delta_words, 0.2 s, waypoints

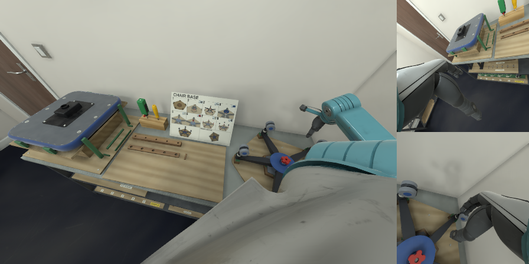R 532 459 416, 2 100 -4, 78 1 63, 56, tips 15 11 124, 21 82 126, 4 82 125. L -538 372 -36, 0 100 0, 56 0 -83, 96, tips 15 12 123, 21 -106 124, 4 -106 125. Base. Head -34 48. Camera 721, 0 74 67, 100 0 0

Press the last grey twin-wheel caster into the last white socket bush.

done
